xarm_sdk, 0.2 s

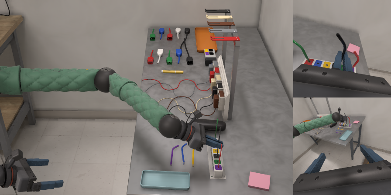R 705 -219 233, 56 72 -41, 80 -60 2, 110. L 1155 226 109, 87 26 -41, 28 -96 0, 6. Base. Camera 1310 -963 1088, -30 79 -54, 94 34 -3
right.set_servo_cartesian([705.0, -219.1, 232.7, 176.6, -65.6, 56.1])
right.set_gripper_position(850)
left.set_servo_cartesian([1155.4, 225.7, 109.5, 179.9, -65.8, 16.7])
left.set_gripper_position(48)
base.move(0.0, 0.0, 0.0)

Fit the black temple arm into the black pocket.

right.set_servo_cartesian([704.8, -218.9, 232.9, 176.6, -65.6, 56.1])
left.set_servo_cartesian([1152.3, 237.1, 108.4, 179.8, -65.9, 16.7])
left.set_gripper_position(2)
base.move(0.2, 0.0, 0.0)
